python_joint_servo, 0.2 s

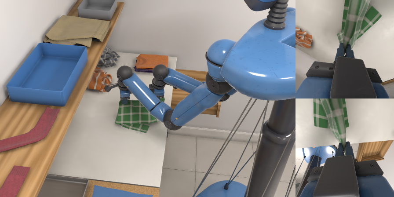R joints -46 33 82 -18 -111 -16, 508 131 917, 24 -16 -96, 78 -56 29, 11. L joints 10 26 95 12 -108 -131, 608 266 918, 24 -16 -96, -78 56 -29, 11. Torso joints 646. Base. Camera -553 1180 2083, 58 -54 -62, -67 -74 2
right.servo_j([-0.795, 0.583, 1.430, -0.308, -1.934, -0.281])
right.gripper.move(0.011)
left.servo_j([0.182, 0.452, 1.659, 0.217, -1.891, -2.279])
left.gripper.move(0.011)
torso.move(0.646)
base.move(0.000, 0.000, 0.000)

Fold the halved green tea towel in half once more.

right.servo_j([-0.793, 0.571, 1.486, -0.346, -1.959, -0.345])
right.gripper.move(0.005)
left.servo_j([0.184, 0.436, 1.720, 0.239, -1.906, -2.229])
left.gripper.move(0.007)
base.move(0.000, 0.000, -0.001)
